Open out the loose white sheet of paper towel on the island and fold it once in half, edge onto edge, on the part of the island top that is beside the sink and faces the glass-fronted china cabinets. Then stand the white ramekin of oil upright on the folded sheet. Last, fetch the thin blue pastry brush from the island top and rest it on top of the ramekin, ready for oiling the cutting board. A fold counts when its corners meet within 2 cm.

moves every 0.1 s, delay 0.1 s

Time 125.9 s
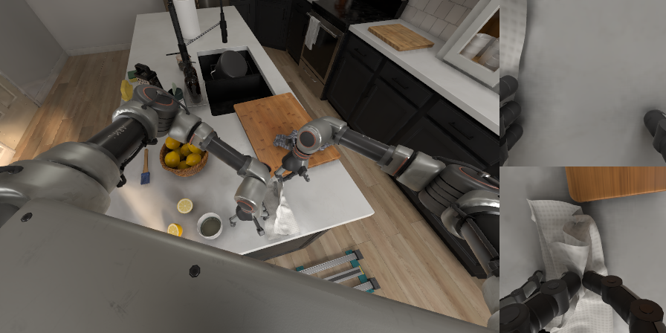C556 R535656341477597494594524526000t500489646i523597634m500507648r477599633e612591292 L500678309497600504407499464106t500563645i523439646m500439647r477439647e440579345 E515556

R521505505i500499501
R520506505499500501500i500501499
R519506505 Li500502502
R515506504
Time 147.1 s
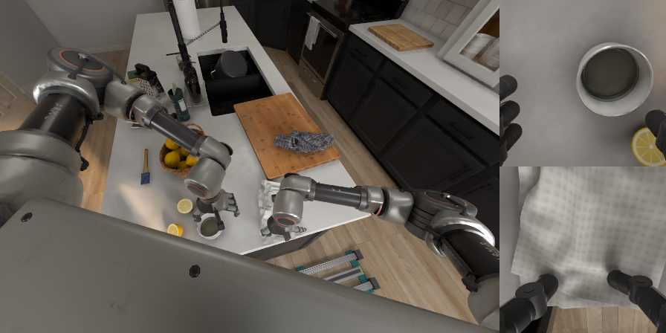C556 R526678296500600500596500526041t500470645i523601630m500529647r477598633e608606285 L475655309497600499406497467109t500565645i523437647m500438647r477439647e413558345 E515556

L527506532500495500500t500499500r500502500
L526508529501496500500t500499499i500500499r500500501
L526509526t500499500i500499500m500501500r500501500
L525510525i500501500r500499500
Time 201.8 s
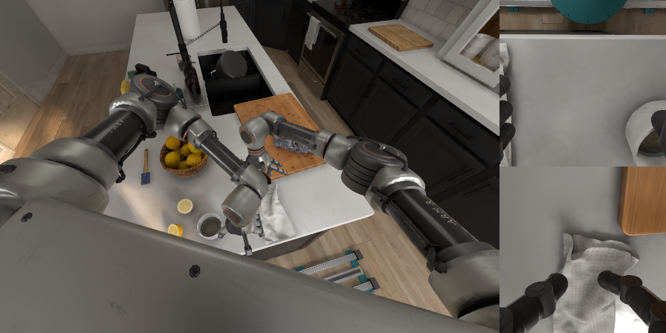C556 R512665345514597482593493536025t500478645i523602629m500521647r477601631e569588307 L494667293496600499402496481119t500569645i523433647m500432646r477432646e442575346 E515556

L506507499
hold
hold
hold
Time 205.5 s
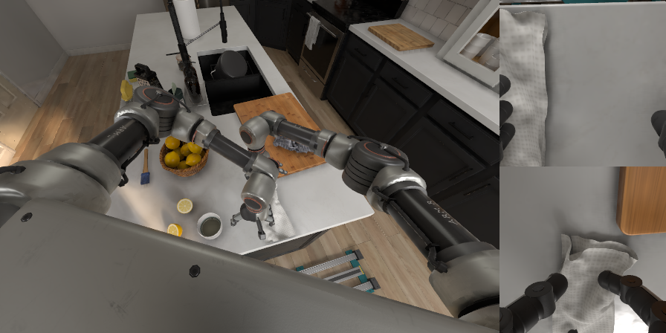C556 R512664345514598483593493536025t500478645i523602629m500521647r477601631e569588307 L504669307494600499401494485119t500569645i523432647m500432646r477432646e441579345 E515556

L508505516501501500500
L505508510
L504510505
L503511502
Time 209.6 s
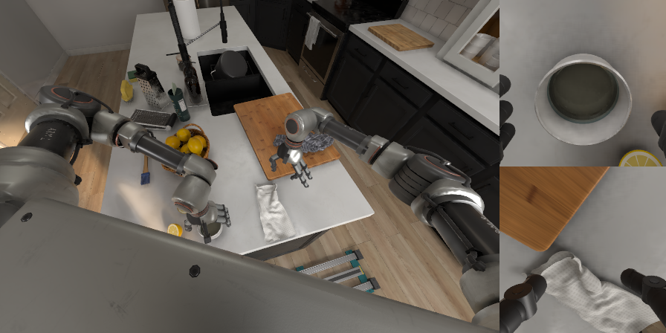C556 R536659350491598485585500447074t500454645i523602629m500546647r477601631e599591299 L464668300500600500404500474119t500569645i523433647m500432646r477432646e397576336 E515556

R508493508502516498500m500510499 L499516500
R508493507502515498500 L499512500
R507494506501513499500 L500507500
R506496505501510499500
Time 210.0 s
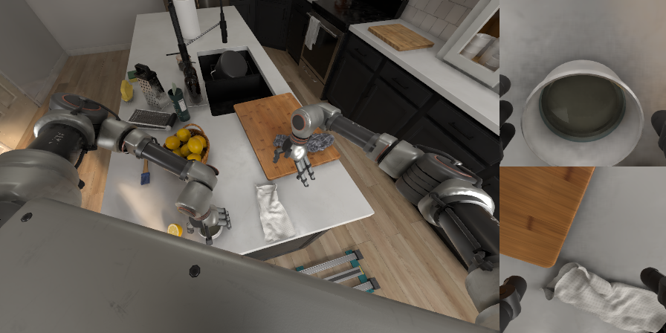C556 R540655353490599489570499428100t500441645i523602629m500558647r477601631e602589299 L464674300500600500404500474119t500569645i523433647m500432646r477432646e398579336 E515556

L500500500
hold
hold
Lt500496500i500504500m500504500r500504500
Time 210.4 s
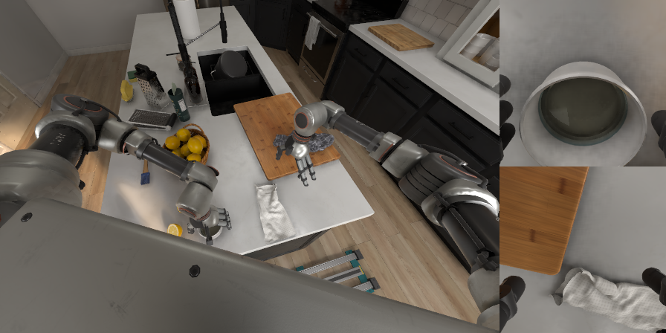C556 R541655355490599491565499424101t500440645i523602629m500559646r477601631e602589299 L464674300500600500404500474119t500569645i523433647m500432646r477432646e398579336 E515556

Lt500491500i500509500m500510500r500509500
Lt500488500i500512500m500512500r500512500
Li500512500m500512500r500512500
Lt500494500i500512500m500512500r500512500
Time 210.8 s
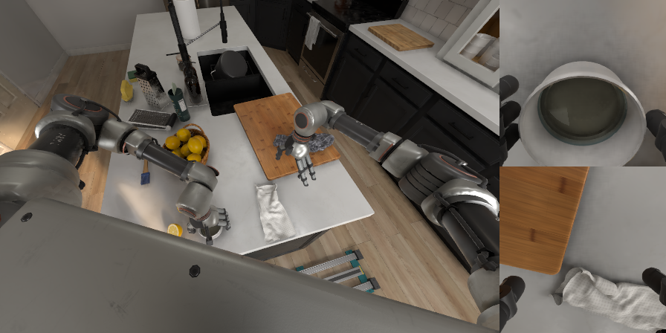C556 R541655355490599491565499424101t500440645i523602629m500559646r477601631e602589299 L464674300500600500404500474103t500562645i523441647m500441646r477441647e398579336 E515556

Lt500495499i500512500m500513500r500512500
Lt500494499i500510500m500505500r500510500
Lt500492499i500505500m500499500r500505500
Lt500498500i500501500m500501500r500501500
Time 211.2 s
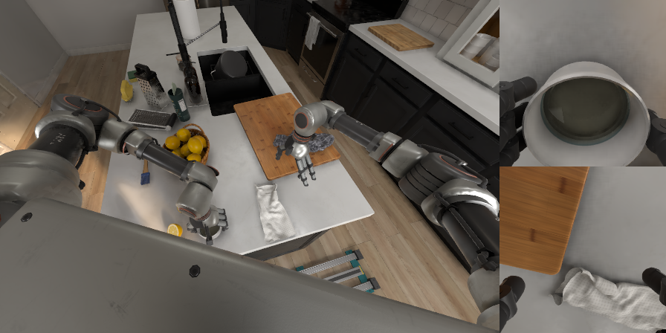C556 R541655354490599491565499424101t500440645i523602629m500559646r477601631e602589299 L464674300500600500404500474084t500555645i523455647m500453646r477455647e398579336 E515556

Lt500497501i500502500m500506500r500502500
Lt500491501i500506500m500512500r500506500
Lt500485501i500508500m500512500r500508500
hold
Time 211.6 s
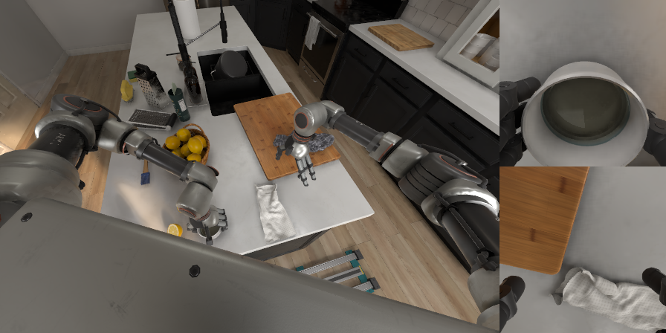C556 R541655355490599491565499424101t500440645i523602629m500559646r477601631e602589299 L464674300500600500404500474083t500553645i523458647m500453647r477458647e398579336 E515556

Lt500481499i500511499m500516499r500511499
hold
hold
L500491500
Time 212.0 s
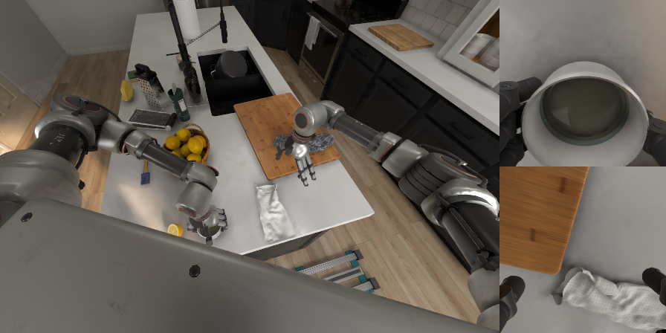C556 R541655355490599491565499424101t500440645i523602629m500559646r477601631e602589299 L464674300500600500404500474081t500552645i523458647m500453647r477458647e398579336 E515556

L501482500
L502475500
L505471502
L513474505500499501500
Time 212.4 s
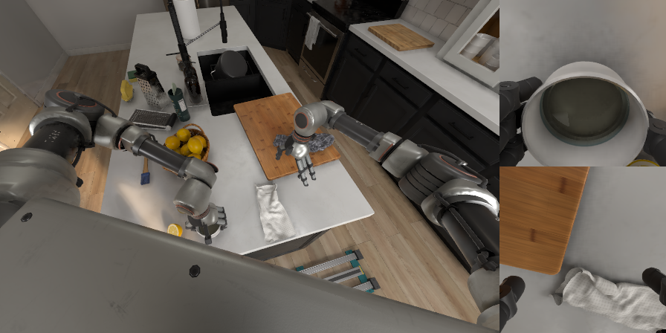C556 R541655354490599491565499424101t500440645i523602629m500559646r477601631e602589299 L464666300500600500404500474081t500552645i523458647m500453647r477458647e397573336 E515556

L522481509500498501500
L530489513500498500500
L535496516500497500500
L536500516500497500500
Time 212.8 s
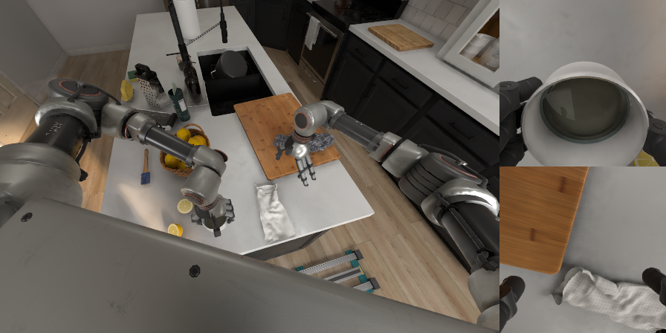C556 R541655354490599491565499424101t500440645i523602629m500559646r477601631e602589299 L475659305499600500404499471081t500552645i523458647m500453647r477458647e408572341 E515556

L536500516500497500500
L536500516500497499500
L536500515501497499500
L536499516501497499500
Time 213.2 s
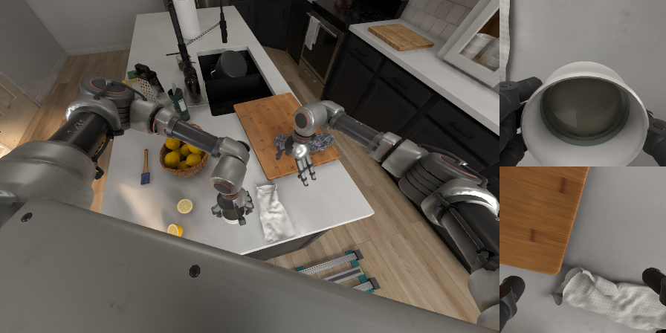C556 R541655354490599491565499424101t500440645i523602629m500559646r477601631e602589299 L491660312499600500406499466081t500552645i523458647m500453647r477458647e421574345 E515556

L536499516500497500500
L536499516500497500500
L536500516501497499500
L536500516501497499500
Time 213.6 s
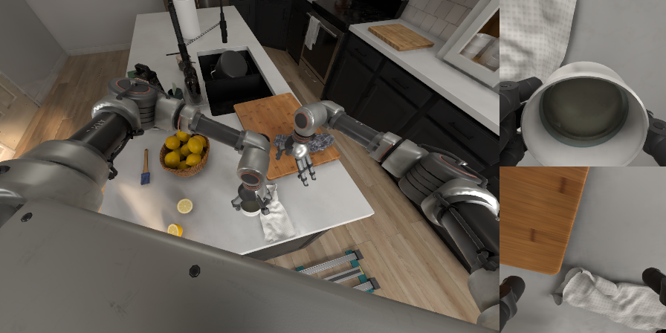C556 R541655354490599491565499424101t500440645i523602629m500559646r477601631e602589299 L504659318499600500407499462081t500552645i523458647m500453647r477458647e431575346 E515556

L534501515500497500500
L528505513500497500500
L522510510501498499500
L513514506
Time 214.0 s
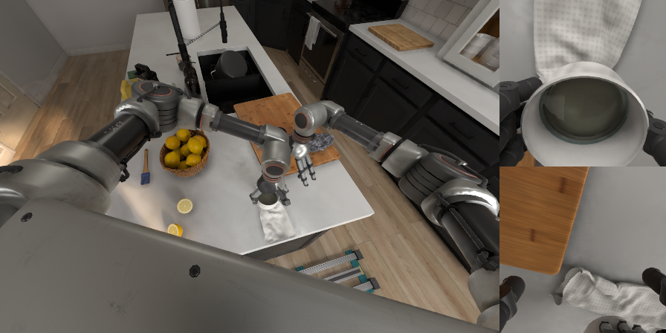C556 R541655354490599491565499424101t500440645i523602629m500559646r477601631e602589299 L520661325499600500409499458081t500552645i523458647m500453647r477458647e445578345 E515556

L505514502
L501508500
hold
hold
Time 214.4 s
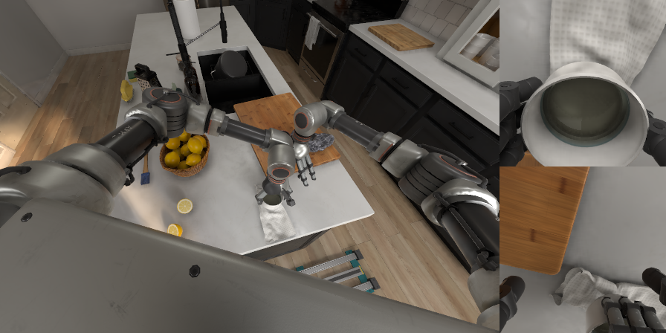C556 R541655354490599491565499424101t500440645i523602629m500559646r477601631e602589299 L523666326499600500409500458081t500552645i523458647m500453647r477458647e447580344 E515556

hold
L500504500
L499509500
L499511500499500499500
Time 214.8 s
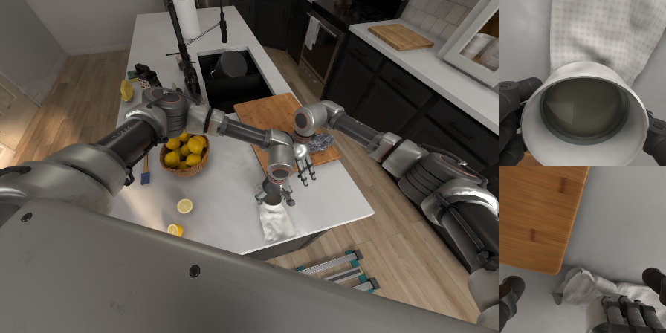C556 R541655354490599491565499424101t500440645i523602629m500559646r477601631e602589299 L523667326500600501409500458081t500552645i523458647m500453647r477458647e447580344 E515556

L499510501
L499509500
L500507499
L500506500
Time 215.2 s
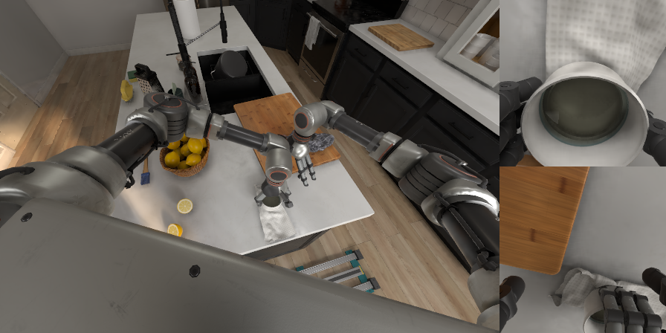C556 R541655354490599491565499424101t500440645i523602629m500559646r477601631e602589299 L522671326500600500409500458081t500552645i523458647m500453647r477458647e447583343 E515556

L500505500
L500503500
L500501500
hold
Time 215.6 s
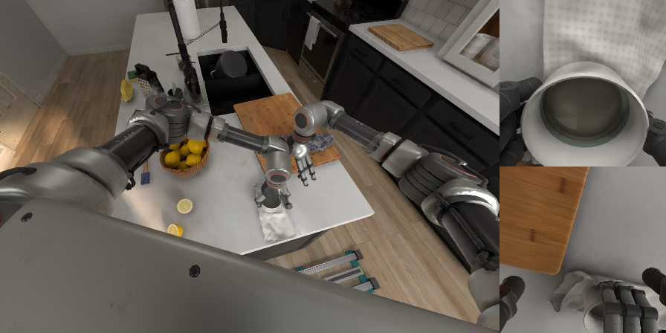C556 R541655354490599491565499424101t500440645i523602629m500559646r477601631e602589299 L522674326500600500409500458081t500552645i523458647m500453647r477458647e447584343 E515556

hold
hold
L500494500
L500488499
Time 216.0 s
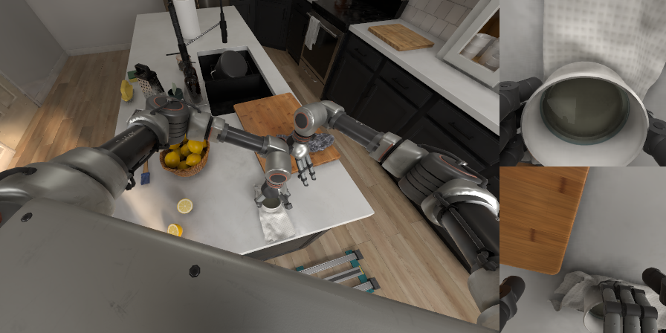C556 R541655354490599491565499424101t500440645i523602629m500559646r477601631e602589299 L522674326500600500409500458081t500552645i523458647m500453647r477458647e447584343 E515556

L501486499500499501500
L501486498
L502487493
L502490488
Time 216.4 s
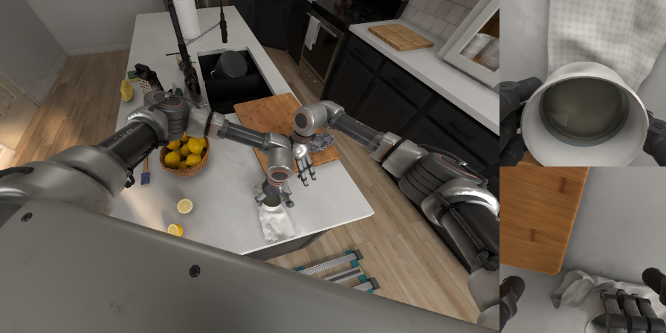C556 R541655354490599491565499424101t500440645i523602629m500559646r477601631e602589299 L523668325500600500410500457081t500552645i523458647m500453647r477458647e447581344 E515556

L503495483
Rt500504500m500497500 L503499478
R496501498500495500500t500510500m500491500 L504501476
R492504497500489501500t500512500m500487500 L504502476
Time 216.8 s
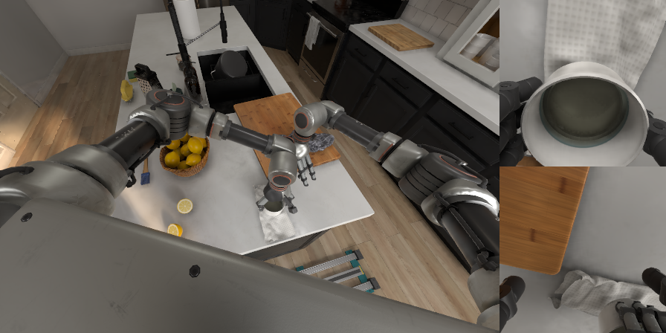C556 R541655354490599490566499425097t500442645i523602629m500557646r477601631e602589299 L524666317500600500410500457081t500552645i523458647m500453647r477458647e451582343 E515556

R489506496499485501500m500487500 L503502479
R487506495499483501500m500487500 L502501483
R486506495499482501500t500504499m500488500 L501500491
R486506495499482501500t500505499m500488500
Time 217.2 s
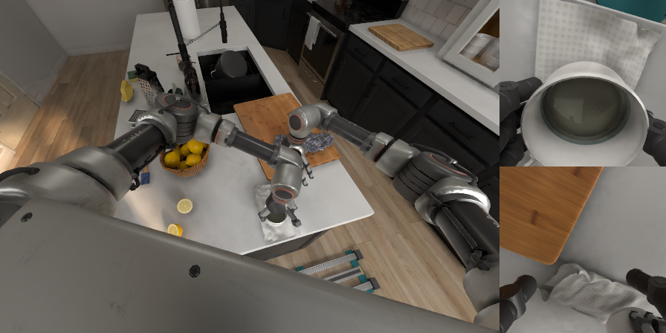C556 R536657353491599488579500439074t500451645i523602629m500543646r477601631e598590300 L525667309500600500410500457081t500552645i523458647m500453647r477458647e453583343 E515556

R487507495499482500500t500508500m500488500
R487507495500482500500t500509500m500489500
R488505496500484501500t500511500m500495500
R491504497499488501500t500512500m500496500
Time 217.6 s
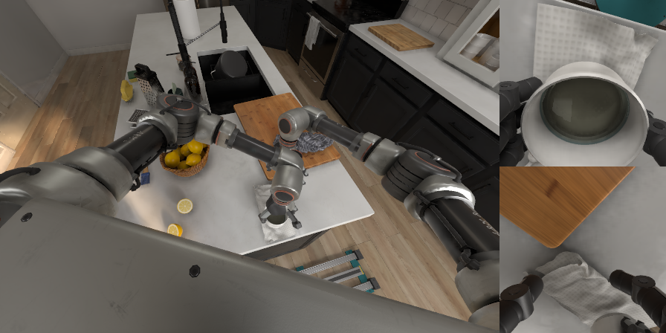C556 R530660350495599484594500466051t500459645i523602629m500528646r477601631e591590302 L525667309499600500410499457081t500552645i523458647m500453647r477458647e454583342 E515556

R495502498499494500500t500512500
R498501499500498500500t500503500m500493499
R500500500t500512497i500496504m500478493r500499500
Rt500504500i500501500m500501500r500502498
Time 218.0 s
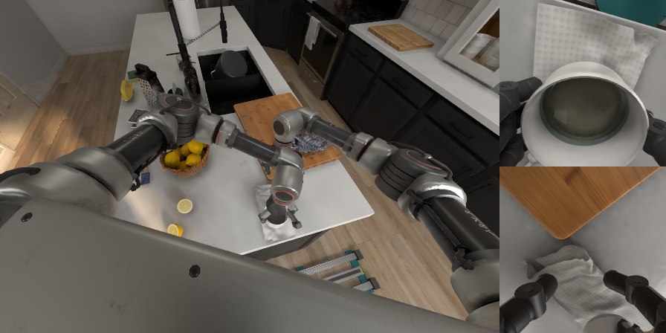C556 R528661350496598483597500475035t500469645i523602629m500522646r477601631e590590303 L525667309500600500410499457081t500552645i523458647m500453647r477458647e454583342 E515556

Rt500509498i500498501m500494498r500501499 L500500500
Rt500499501i500501499m500511503 L500504500
Ri500502498r500504496 L500508500501501500500
L500509500
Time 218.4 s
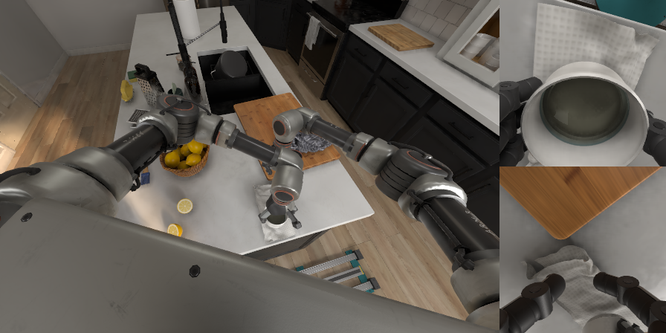C556 R528661350495598483597500474026t500475644i523599632m500519645r477599633e590590303 L525669309499600500410499457081t500552645i523458647m500453647r477458647e454584342 E515556

L500509500
Rr500502498 L500507500500500499500
L500506499
L500505499
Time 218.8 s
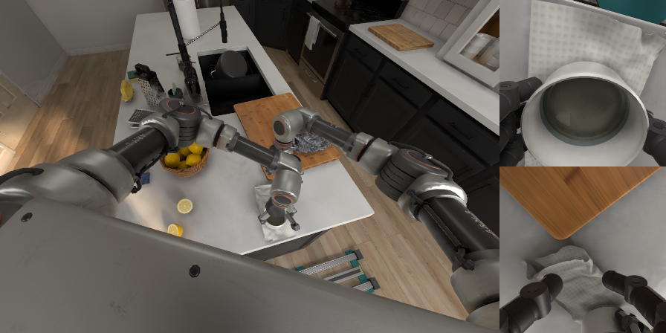C556 R528661350495598483597500474033t500474645i523600631m500524646r477598633e590590303 L525672309500600500409500458081t500552645i523458647m500453647r477458647e454586341 E515556

Rr500505496 L500504500
Ri500503497 L500502500
Rr500504496
Rr500503497
